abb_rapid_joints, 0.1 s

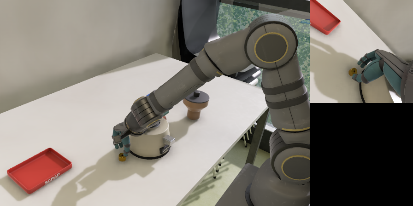R joints -20 18 1 120 -65 26 97, 486 101 781, 0 0 -100, 94 -34 0, 30, tips 13 18 104, 20 61 106, 5 61 105. Torso joints 421. Base. Camera 27 594 1334, 50 -71 -50, -79 -61 6
MoveAbsJ [-20.2,18.4,1.1,120.2,-64.9,26.4,97.2], vmax, fine, tool0;
g_MoveTo 30.0;
Set_thumb [12.7,18.1,104.3];
Set_index [19.9,60.7,105.6];
Set_middle [5.2,60.7,105.3];
Set_torso [420.9];
Set_base [0.0,0.0,0.0];

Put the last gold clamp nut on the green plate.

MoveAbsJ [-20.0,18.5,0.9,120.3,-65.4,25.8,97.3], vmax, fine, tool0;
g_MoveTo 30.6;
Set_thumb [12.8,17.3,104.3];
Set_index [19.8,60.8,105.5];
Set_middle [5.1,61.3,105.3];
